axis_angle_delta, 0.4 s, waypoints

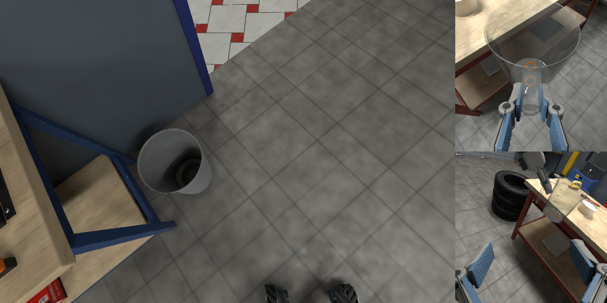R 466 -75 621, 24 91 -35, 91 -9 40, 96. L 579 208 582, 75 -11 -65, -15 -99 0, 20. Base. Camera -662 -281 842, -30 -9 -95, 4 99 -10

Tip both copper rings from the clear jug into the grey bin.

right position: 0.0 -0.1 0.0; rotation: 0.79 -0.61 0.03 0.1
left position: -0.1 -0.1 0.1; rotation: -0.05 -1.00 -0.02 0.3; gripper: 0.1
base: -6.9 -3.4 -13.0
